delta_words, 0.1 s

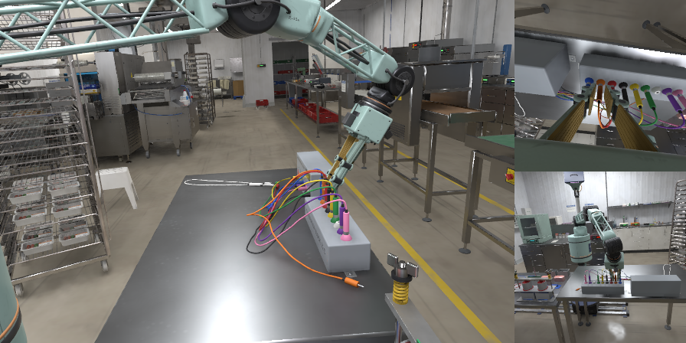R 199 341 1019, -51 86 -2, 3 -1 -100, 22. Base. Camera 473, -2 27 96, 100 6 0

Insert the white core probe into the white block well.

R up 38 away 5 tipright 1
